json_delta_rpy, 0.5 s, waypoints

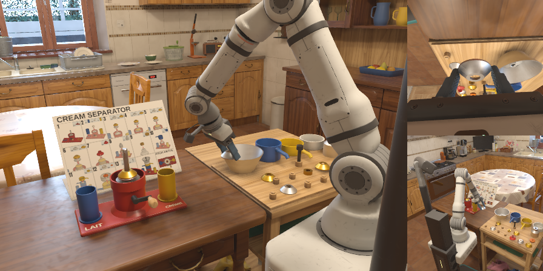R 491 -2 162, -6 -50 -86, 99 -11 -1, 57. Base. Camera -256 676 582, 75 -57 -33, -61 -79 -3

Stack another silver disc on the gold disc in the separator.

{"arm": {"position": {"x": 82.0, "y": 169.6, "z": 54.9}, "rotation": {"roll": 0.0, "pitch": -0.2, "yaw": 2.8}, "grip": 0.45}}
